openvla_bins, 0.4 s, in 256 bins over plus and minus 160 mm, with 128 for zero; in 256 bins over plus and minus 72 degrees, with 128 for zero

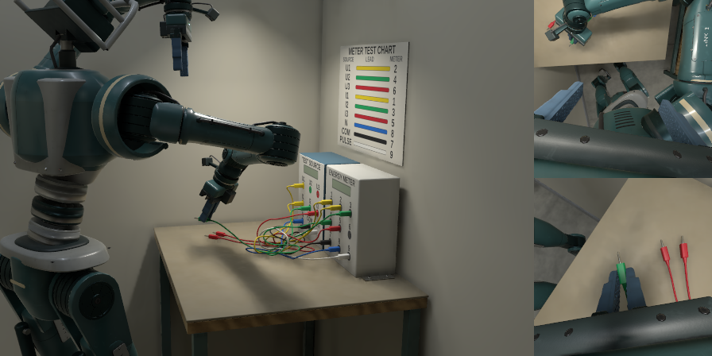R -174 109 1717, -44 81 39, 48 -16 86, 11. L -210 -267 1475, 4 100 5, 1 5 -100, 110. Base. Camera 520, 1 -98 -19

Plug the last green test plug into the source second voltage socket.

172 71 128 127 194 140 1 128 128 128 128 128 128 255 128 128 128
